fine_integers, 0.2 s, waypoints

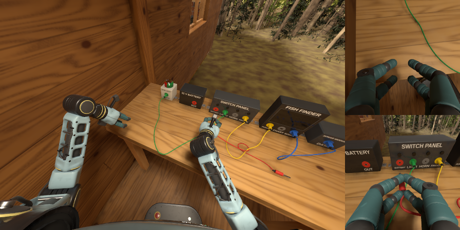R 515 -170 97, 83 -39 -39, -42 -91 0, 0, tips 19 -2 131, 19 7 133, -19 10 132, -19 -7 131. L 480 280 114, 44 -23 -87, -47 -88 0, 20, tips 19 18 131, 19 -18 131, -19 -18 131, -19 18 131. Base. Camera 131 7 565, 67 5 -74, 8 -100 0
51535,-17041,9723,23768,-5279,15775,0,1857,-230,13106,1857,652,13281,-1857,965,13233,-1857,-661,13096,47988,27969,11409,28370,-7015,7584,1955,1857,1778,13081,1857,-1797,13117,-1857,-1810,13114,-1857,1835,13097,0,0,0

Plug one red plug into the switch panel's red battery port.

55079,-18571,8174,23783,-5286,15767,0,1857,2546,11097,1857,-3635,9686,-1857,-3431,9735,-1857,3236,9899,48019,28004,11395,28382,-7021,7582,1947,1857,1774,13084,1857,-1813,13123,-1857,-1846,13123,-1857,1823,13140,5,29,1
